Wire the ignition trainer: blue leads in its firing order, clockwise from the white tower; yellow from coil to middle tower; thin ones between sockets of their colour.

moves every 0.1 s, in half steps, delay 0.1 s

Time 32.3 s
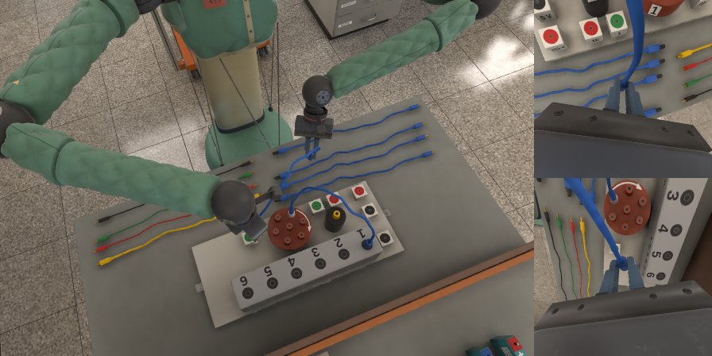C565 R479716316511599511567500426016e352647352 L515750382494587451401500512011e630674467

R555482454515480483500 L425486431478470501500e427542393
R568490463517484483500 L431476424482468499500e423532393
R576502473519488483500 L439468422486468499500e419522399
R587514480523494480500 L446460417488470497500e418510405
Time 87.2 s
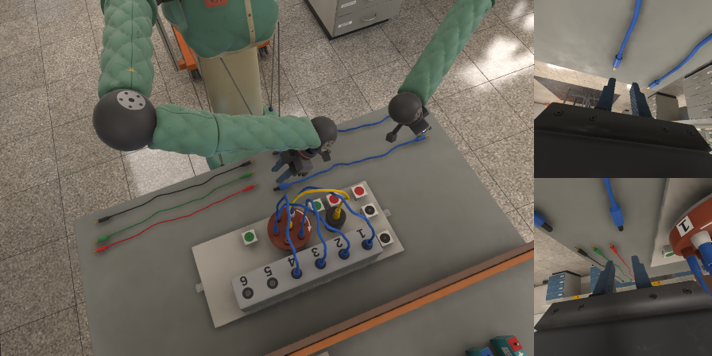C565 R492752368440577479533500405030e423639350 L611756413552581526456500590027e640655496

R512528503495498510500 L510508495507514482500
R504520502496498506500 L502506498505510488500
R500508500 L498502500501506492500
L498498500500502496500
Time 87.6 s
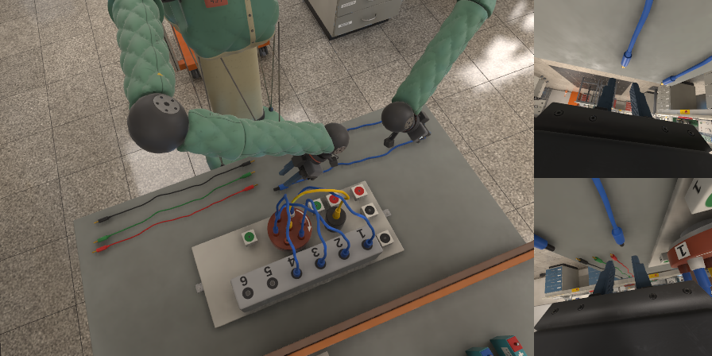C565 R496758369434571476534500406030e433645352 L614759412565572525465499593027e639655489

R498498502500500500500
hold
hold
hold
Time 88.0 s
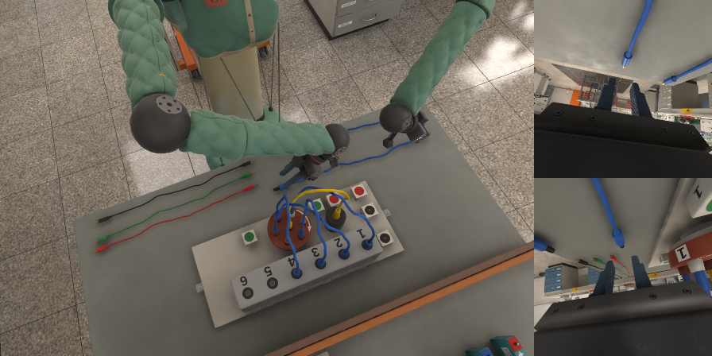C565 R496759369433571476534500406030e434646352 L615759412566571525465500594027e638655489

R496498500 L496496500
R494498500 L494496500
R494498500
hold
hold
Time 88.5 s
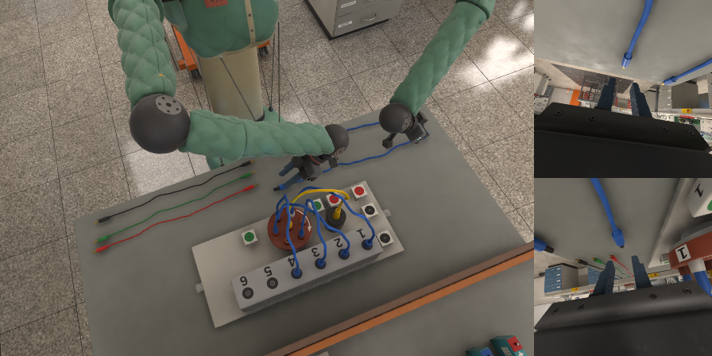C565 R496759369433571476534500406030e434646352 L614759412566571524465500594027e638655488

R496512502 L498512500
R494528500 L498526500500502500500
R496536500 L498534500e492516472
R496536500 L498536500e492518472
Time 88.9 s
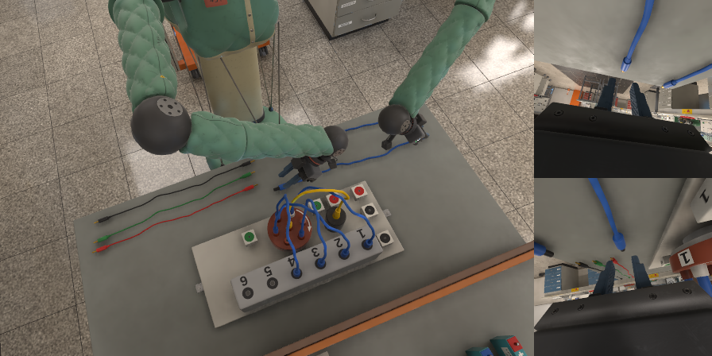C565 R495762369433571476534500406030e434648352 L614762412567571524466500594027e638657487

R496530502 L498530500e495518478
R498524502 L496524502e495516480
R498518502 L496516502
R496514502500498500500 L498512502
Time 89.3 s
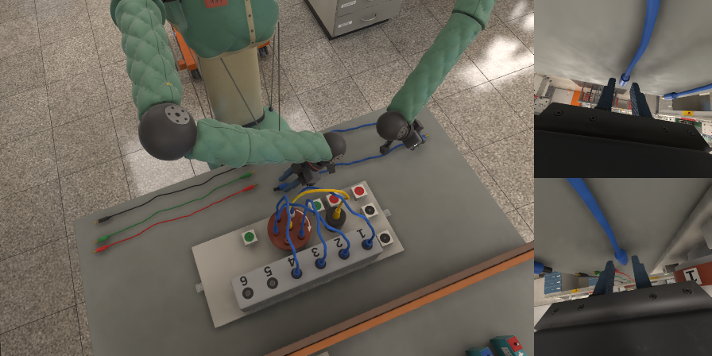C565 R495770368433571476534500406030e436653352 L614770411567571524466500594027e637659484

L498504502
R498500502
R498498500500500500470 L496498502500500500473
hold
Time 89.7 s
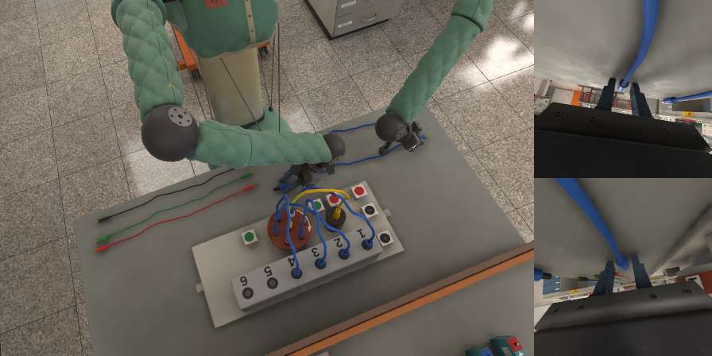C565 R495772369433571476535500406030e436654352 L614772411567571524466500594027e637660483

hold
L498498502
hold
hold
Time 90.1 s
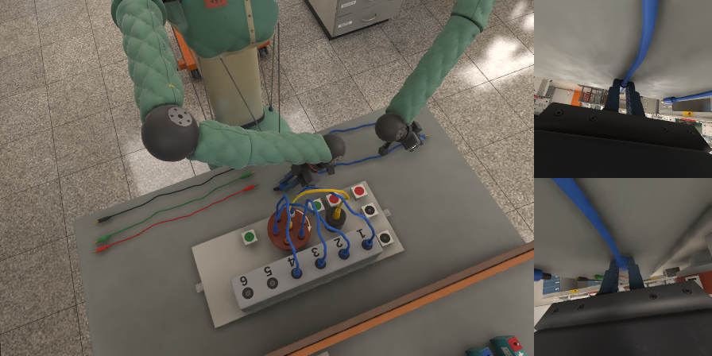C565 R495772368433570476535500406017e436655352 L614772412567571524466500594012e637660483

R496480504501498492500 L496482500497496508500
R490462507505494482500 L494464500493492514500
R481450509508490475500 L488450499491490521500
R473446512512486473500 L478442493490486525500
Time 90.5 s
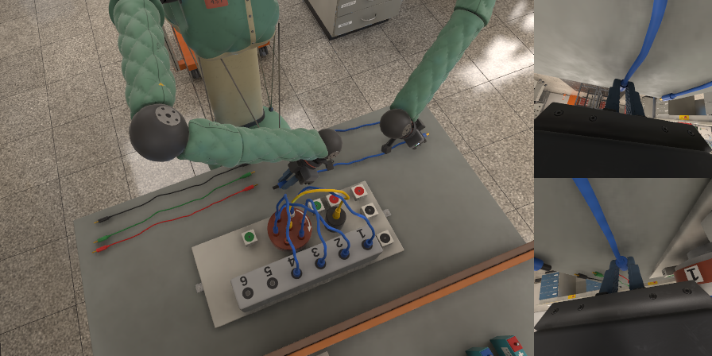C565 R494767369441577475538500407016e431651350 L613767411560576524463500593011e638659487

R467448510512482473500 L465444486488484525500
R464450508514480473500 L457452479488482527500e503492512
R464454504516480475500e399474493 L448460473488480527500e500492498
R462456499516480475500 L440462470486478527500e497496490
